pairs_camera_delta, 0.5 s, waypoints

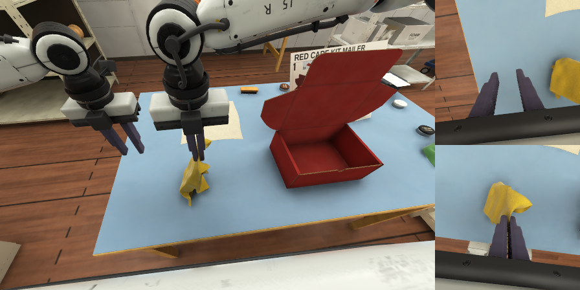R -47 24 393, 0 62 79, 99 -10 8, 3. L -242 11 450, 0 62 79, 99 -11 8, 35. Base. Head -6 52. Camera 488, 0 -62 -78

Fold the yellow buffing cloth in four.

R: position x=+60 y=+23 z=+45 rotation rx=-0.1 ry=+0.2 rz=-0.1 grip=-1 | L: position x=+0 y=+0 z=+0 rotation rx=-0.2 ry=+0.1 rz=-0.1 | base forward=+0 left=+0 turn_left=+0.0
